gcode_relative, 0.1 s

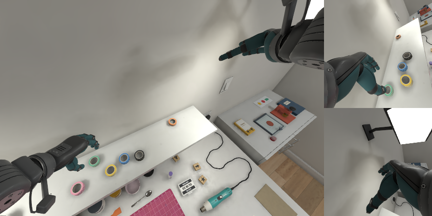R 452 -426 761, 79 12 -60, 18 -98 3, 96, tips 15 -12 123, 21 106 124, 4 106 125, -13 107 122. L 508 92 492, 19 -5 -98, -61 77 -16, 56, tips 15 -11 125, 21 -82 125, 4 -82 125, -12 -83 122. Base. Camera 228 -40 929, 58 -34 -74, -51 -86 0

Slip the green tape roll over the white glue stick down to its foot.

T2 G91 G1 X3.4 Y3.3 Z-8.1 A2.9 B-1.2 C-2.9 S56.3
